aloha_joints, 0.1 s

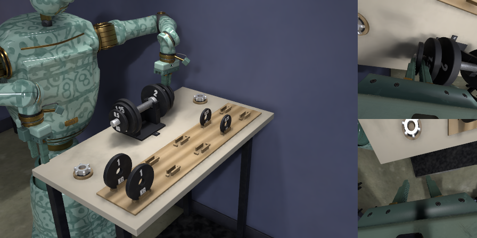R joints 116 58 -105 116 -115 103 -74, 449 -266 135, -1 0 -100, 99 15 -1, 44. L joints 113 93 -102 135 -118 107 17, 326 361 120, -2 -11 -99, 15 -98 11, 11. Torso joints 273. Base. Camera 1492 -661 809, -64 60 -48, 69 72 -2
[1.976, 1.627, -1.775, 2.359, -2.062, 1.860, 0.291, 0.10, 2.020, 1.007, -1.836, 2.026, -2.011, 1.791, -1.287, 0.40, 0.273, 0.000, 0.000, 0.000]

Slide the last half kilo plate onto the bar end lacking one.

[1.968, 1.556, -1.772, 2.339, -2.023, 1.868, 0.338, 0.00, 2.019, 1.009, -1.836, 2.026, -2.011, 1.790, -1.288, 0.40, 0.273, 0.000, 0.000, 0.000]
